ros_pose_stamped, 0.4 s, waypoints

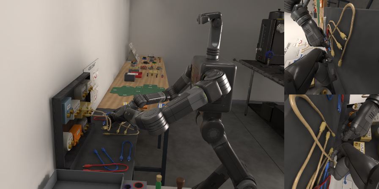R 528 -173 848, 64 -34 -69, 46 89 0, 0, tips 16 36 106, 20 53 109, 6 45 63, -10 43 55, -22 42 51. L 547 -36 867, 71 -3 -70, 4 100 0, 10, tips 18 -29 106, 18 -65 108, 6 -44 74, -10 -40 66, -21 -39 60. Base. Camera 326 1339 1513, 2 -96 -29, -100 -3 4
right_pose: {position: {x: 0.5285, y: -0.1730, z: 0.8483}, orientation: {x: 0.219, y: 0.894, z: -0.094, w: 0.381}}
right_gripper: {position: 0.0000}
right_thumb: {thumb_x: 0.0163, thumb_y: 0.0355, thumb_z: 0.1058}
right_index: {index_x: 0.0198, index_y: 0.0530, index_z: 0.1088}
right_middle: {middle_x: 0.0065, middle_y: 0.0451, middle_z: 0.0626}
right_ring: {ring_x: -0.0097, ring_y: 0.0434, ring_z: 0.0555}
right_little: {little_x: -0.0219, little_y: 0.0419, little_z: 0.0508}
left_pose: {position: {x: 0.5465, y: -0.0358, z: 0.8666}, orientation: {x: 0.021, y: 0.923, z: -0.007, w: 0.385}}
left_gripper: {position: 0.0104}
left_thumb: {thumb_x: 0.0176, thumb_y: -0.0290, thumb_z: 0.1060}
left_index: {index_x: 0.0176, index_y: -0.0649, index_z: 0.1075}
left_middle: {middle_x: 0.0062, middle_y: -0.0438, middle_z: 0.0741}
left_ring: {ring_x: -0.0101, ring_y: -0.0404, ring_z: 0.0664}
left_little: {little_x: -0.0209, little_y: -0.0388, little_z: 0.0598}
base: {forward: 0.0000, left: 0.0000, turn_left: 0.000}

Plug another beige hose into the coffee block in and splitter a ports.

right_pose: {position: {x: 0.5285, y: -0.1733, z: 0.8483}, orientation: {x: 0.219, y: 0.894, z: -0.094, w: 0.380}}
right_gripper: {position: 0.0003}
right_thumb: {thumb_x: 0.0183, thumb_y: 0.0460, thumb_z: 0.1008}
right_index: {index_x: 0.0210, index_y: 0.0421, index_z: 0.1019}
right_middle: {middle_x: 0.0065, middle_y: 0.0444, middle_z: 0.0628}
right_ring: {ring_x: -0.0098, ring_y: 0.0437, ring_z: 0.0553}
right_little: {little_x: -0.0213, little_y: 0.0410, little_z: 0.0516}
left_pose: {position: {x: 0.5433, y: -0.0498, z: 0.8212}, orientation: {x: -0.051, y: 0.919, z: 0.019, w: 0.390}}
left_gripper: {position: 0.0107}
left_index: {index_x: 0.0169, index_y: -0.0655, index_z: 0.1079}
left_middle: {middle_x: 0.0061, middle_y: -0.0439, middle_z: 0.0740}
left_ring: {ring_x: -0.0104, ring_y: -0.0403, ring_z: 0.0662}
left_little: {little_x: -0.0213, little_y: -0.0388, little_z: 0.0599}
base: {forward: 0.0001, left: 0.0000, turn_left: -0.001}
